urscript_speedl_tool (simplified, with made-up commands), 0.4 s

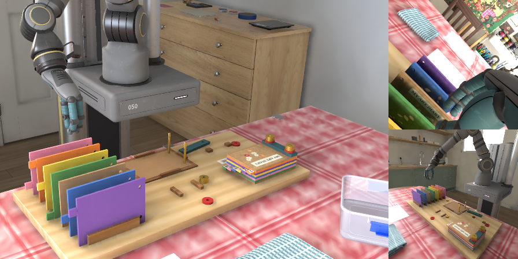R -232 389 907, 0 100 0, 61 0 -79, 16, tips 12 25 105, 18 54 105, 3 54 105. Base. Camera 600, 2 39 92, 100 -4 0

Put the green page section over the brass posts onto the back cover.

speedl(in_tool([0.010, 0.039, 0.096, 0.00, 0.00, -0.02]), a=5)
rq_move(203)
set_thumb([0.000, 0.000, 0.000])
set_index([0.000, 0.000, 0.000])
set_middle([0.000, 0.000, 0.000])
set_base([0.000, 0.000, 0.000])
